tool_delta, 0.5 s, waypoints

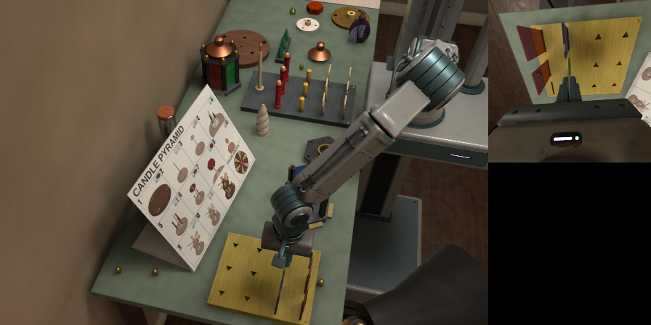R 91 1036 585, 0 100 0, -98 0 22, 2. Base. Camera 1145, 0 76 65, 100 0 0

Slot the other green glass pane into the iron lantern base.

R385503407500500432498 B500500500
